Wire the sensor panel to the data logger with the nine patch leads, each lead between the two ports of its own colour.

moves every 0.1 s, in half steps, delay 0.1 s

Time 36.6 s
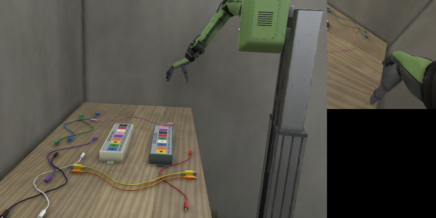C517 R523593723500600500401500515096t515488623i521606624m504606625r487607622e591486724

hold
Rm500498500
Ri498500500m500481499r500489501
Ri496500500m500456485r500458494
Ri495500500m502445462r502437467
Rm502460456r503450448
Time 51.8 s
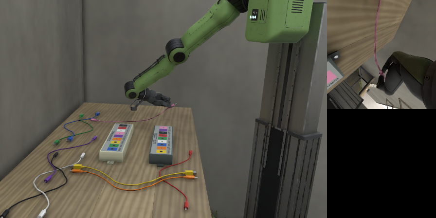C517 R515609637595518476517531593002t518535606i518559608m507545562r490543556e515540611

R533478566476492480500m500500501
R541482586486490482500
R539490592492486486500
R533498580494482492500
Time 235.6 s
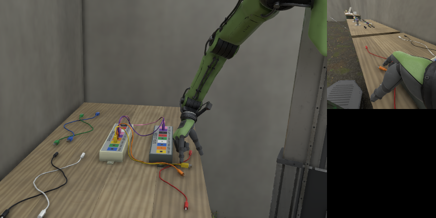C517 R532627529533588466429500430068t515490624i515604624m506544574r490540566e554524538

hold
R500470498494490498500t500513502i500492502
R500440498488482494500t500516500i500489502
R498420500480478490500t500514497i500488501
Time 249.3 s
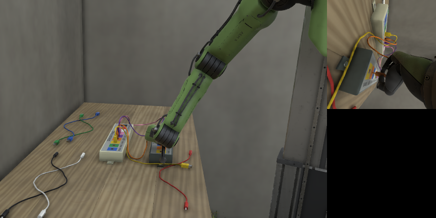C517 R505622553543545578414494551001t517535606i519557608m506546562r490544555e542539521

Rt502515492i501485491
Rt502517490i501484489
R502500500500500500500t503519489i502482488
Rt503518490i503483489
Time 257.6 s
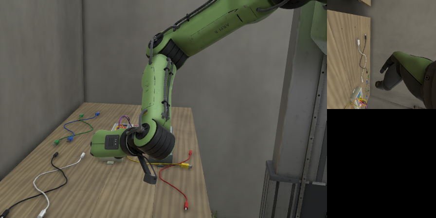C517 R469591441487545588401495488017t515525625i515569626m507544574r490540566e505526467

B537502559
B530502548
B522501536
B514501522
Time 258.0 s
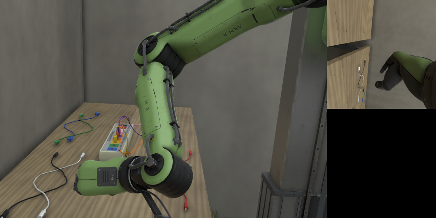C517 R469591401473545585404496471017t515525625i515569626m507544574r490540566e501526431

R500500510
B500500496
B498500488
R500500504 B498500480
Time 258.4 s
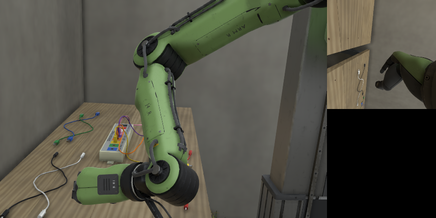C517 R470591398471545584405495470017t515525625i515569626m507544574r490540566e501526424

B498500473
B497501465
B496501458
R500500504 B496501451
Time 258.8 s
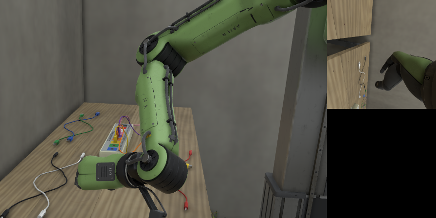C517 R468591412479545587402495479017t515525625i515569626m507544574r490540566e501526434

B495501445
B495501439
B494501435
R500500500500502500500 B494501430
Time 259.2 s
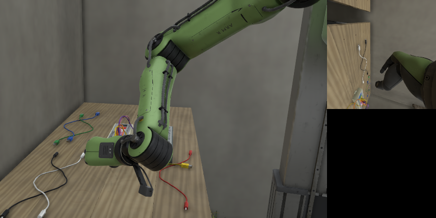C517 R469591440495545589400495496017t515525625i515569626m507544574r490540566e505526454

R500500502 B493501426
R502498502500500500500 B493501423
R502498502 B493501421
B494501419
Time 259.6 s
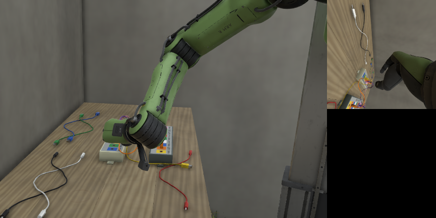C517 R477591475516545588402495520017t515525625i515569626m507544574r490540566e515526480

B493501418
B493501418
B493501419
B493501420
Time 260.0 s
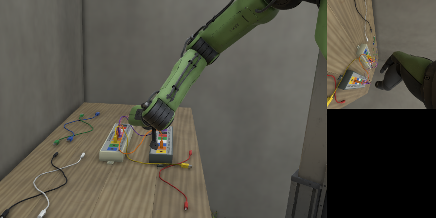C517 R495591510537545581410495543017t515525625i515569626m507544574r490540566e533526505

B493501422
B494501425
B495501428
B495501432
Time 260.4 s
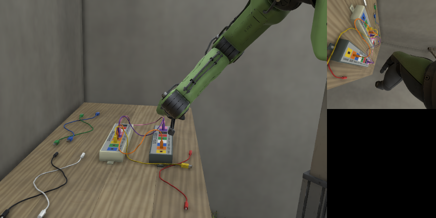C517 R520591538555545570423495563017t515525625i515569626m507544574r490540566e556526525

B495501438
B495501444
B496501449
B496501456
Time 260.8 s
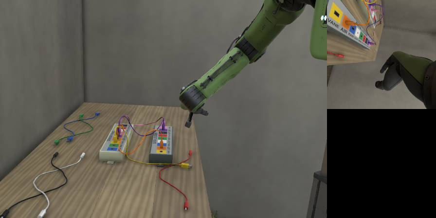C517 R543591555567545559436495576017t515525625i515569626m507544574r490540566e577526536

R498498498 B497501463
B498501470
B499501477
B499501485
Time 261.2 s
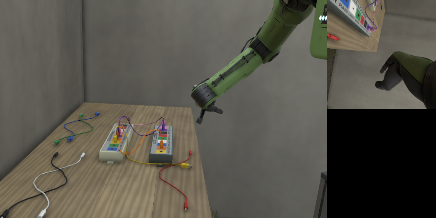C517 R557591563573545552444495583017t515525625i515569626m507544574r490540566e590526541

R496498498 B499501493
hold
hold
B500500500
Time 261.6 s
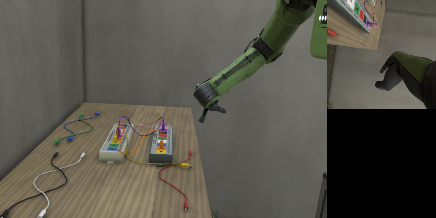C517 R559591564574545550446495584017t515525625i515569626m507544574r490540566e593526542

R500508500e500508500
R500522500e500522500
R500532498e500534500
R500532498e500534500
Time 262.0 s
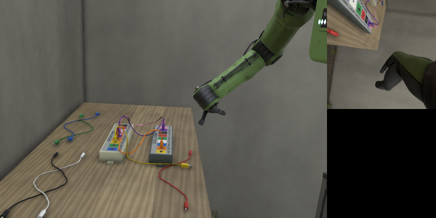C517 R560594564574545550446495584017t515525625i515569626m507544574r490540566e593528542

R500520500e500522500
R500506500
hold
hold
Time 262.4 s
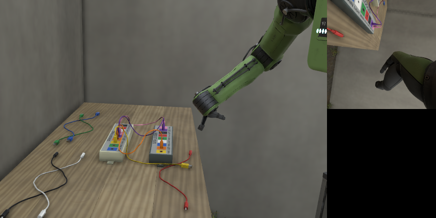C517 R559598564574545550446495584017t515525625i515569626m507544574r490540566e593533542

hold
hold
R472496512504506508500
R438488525508512516500
R406476529510516522500
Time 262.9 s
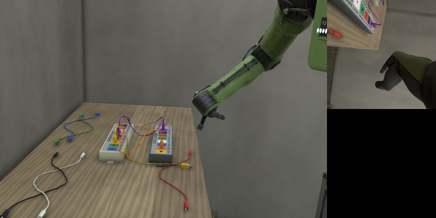C517 R557597565574546549447493585017t515525625i515569626m507544574r490540566e592534541

R388466527506518524500
R386464507496512516500
R398468491486506506500
R428480503484516496500
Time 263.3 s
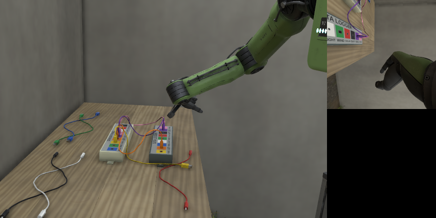C517 R535591570572556542460484590017t515525625i515569626m507544574r490540566e577537538

R460490522484530492500
R478498526486540494500
R488500520486542496500
R496502508484544496500
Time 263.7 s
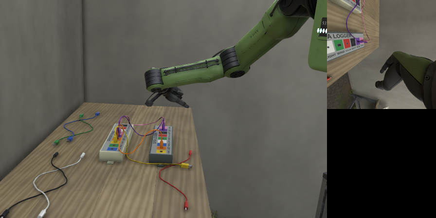C517 R524589572580557519479497598017t515525625i515569626m507544574r490540566e561539531

R500502494482544498500
R502502480484546500500
R504502470486548502500
R502502460492550504500
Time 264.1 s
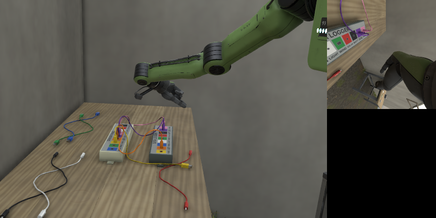C517 R523589570581556483513510599017t515525625i515569626m507544574r490540566e545535524

R498502448498552506500
R483506426490538502500
R469514404480520500500
R473538396484504496500
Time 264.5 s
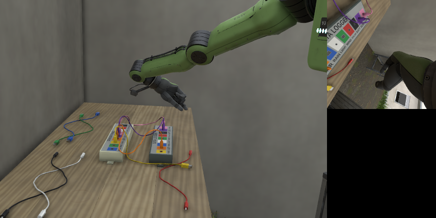C517 R522590557568556453546517587017t515525625i515569626m507544574r490540566e531526517

R485562400496494494500
R499574426512492494500
R508572456522494500500
R508558480520492504500
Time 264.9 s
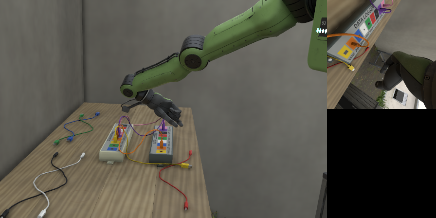C517 R518601536570553452545518587017t515525625i515569626m507544574r490540566e528532506

R504538490512488506500
R500520496
hold
hold
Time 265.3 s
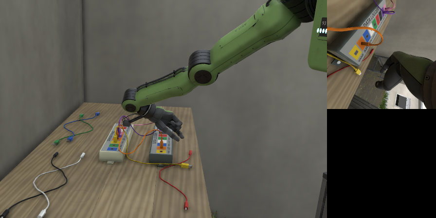C517 R519611534572559462539510591017t515525625i515569626m507544574r490540566e533541503

R498498500500498500500
hold
R502500500500500500500
hold
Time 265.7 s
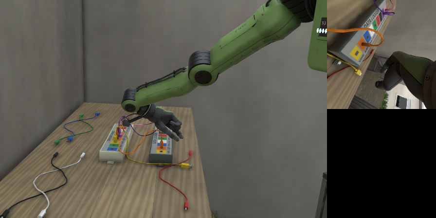C517 R518611534572559463539511592017t515525625i515569626m507544574r490540566e533541504

hold
R508512498510504500500
R518526496518506502500
R520536494518500504500
